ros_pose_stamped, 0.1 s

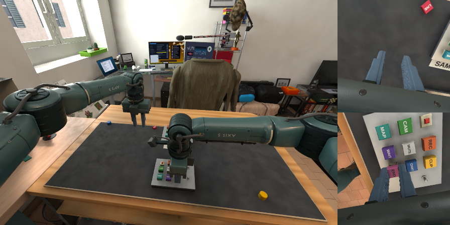R 402 -19 57, 0 0 -100, 100 -7 0, 18. L 626 156 106, 0 0 -100, -7 -100 0, 30. Base. Camera 119 3 491, 84 3 -53, 3 -100 0
right_pose: {position: {x: 0.4024, y: -0.0186, z: 0.0566}, orientation: {x: 0.732, y: 0.681, z: -0.001, w: 0.000}}
right_gripper: {position: 0.0179}
left_pose: {position: {x: 0.6259, y: 0.1562, z: 0.1061}, orientation: {x: -0.999, y: 0.033, z: 0.002, w: 0.001}}
left_gripper: {position: 0.0295}
base: {forward: 0.0000, left: 0.0000, turn_left: 0.000}

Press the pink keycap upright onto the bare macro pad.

right_pose: {position: {x: 0.4024, y: -0.0188, z: 0.0525}, orientation: {x: 0.732, y: 0.681, z: -0.001, w: 0.000}}
right_gripper: {position: 0.0000}
left_pose: {position: {x: 0.6258, y: 0.1562, z: 0.1062}, orientation: {x: -0.999, y: 0.032, z: 0.002, w: 0.001}}
base: {forward: 0.0001, left: 0.0002, turn_left: 0.000}
